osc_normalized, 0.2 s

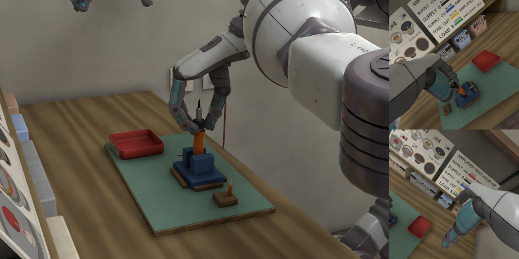R 535 -450 315, 0 0 -100, 100 0 0, 119, tips 21 -14 152, 30 130 154, 6 130 155. L 488 -203 126, 0 -1 -100, -95 31 0, 13, tips 20 -40 153, 33 -74 154, 9 -73 155. Camera 963 510 451, -51 -78 -37, -84 54 2

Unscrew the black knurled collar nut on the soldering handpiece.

[0.000, 0.000, 0.000, 0.000, 0.000, 0.000, -1.00, 0.000, 0.000, 0.000, 0.000, 0.000, 0.000, 0.000, 0.000, 0.000, 0.000, -0.003, 0.012, 0.006, -0.007, -0.243, 1.00, -0.008, 0.058, 0.013, 0.006, -0.029, 0.009, 0.002, -0.042, 0.015]
